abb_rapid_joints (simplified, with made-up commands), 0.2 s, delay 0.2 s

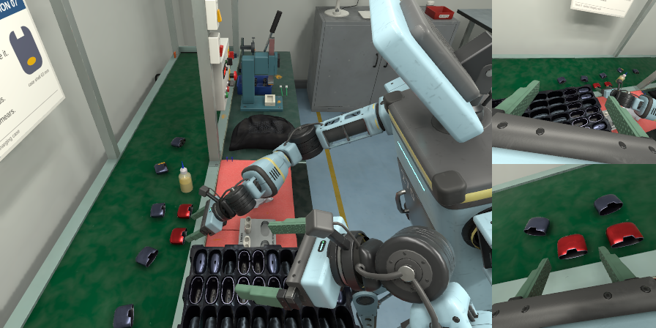R joints 81 16 -77 71 13 -58 -109, 700 -97 57, 77 -2 -64, -2 -100 0, 80. L joints 84 69 -24 133 75 -76 -145, 478 277 453, 80 -34 -50, -38 -92 1, 110. Torso joints 438. Base. Camera 482 557 864, 5 -77 -64, -100 -5 -2
T_ROB_R: MoveAbsJ [81.0,16.3,-76.8,70.6,12.8,-58.3,-109.3], v10, fine, tool0;
T_ROB_R: g_MoveTo 80.0;
T_ROB_L: MoveAbsJ [84.5,69.1,-24.1,133.1,74.5,-75.7,-144.7], v10, fine, tool0;
T_ROB_L: g_MoveTo 110.0;
Set_torso [437.8];
Set_base [0.0,0.0,0.0];

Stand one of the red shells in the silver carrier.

T_ROB_R: MoveAbsJ [80.9,15.6,-76.7,68.8,13.0,-56.6,-109.6], v40, fine, tool0;
Set_base [0.0,-0.2,0.0];
